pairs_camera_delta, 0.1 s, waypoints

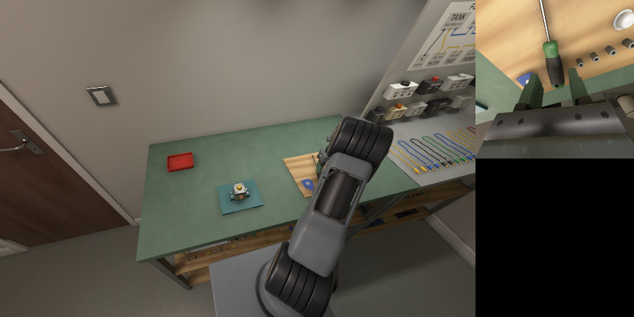R 398 46 825, 0 68 73, 100 2 -1, 44. Base. Head -15 47. Camera 714, 0 -68 -73

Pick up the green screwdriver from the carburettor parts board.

position x=-1 y=+11 z=-14 rotation rx=-0.3 ry=-0.1 rz=+0.0 | base forward=+0 left=+0 turn_left=+0.0 | head pan=+0.5 tilt=-0.2
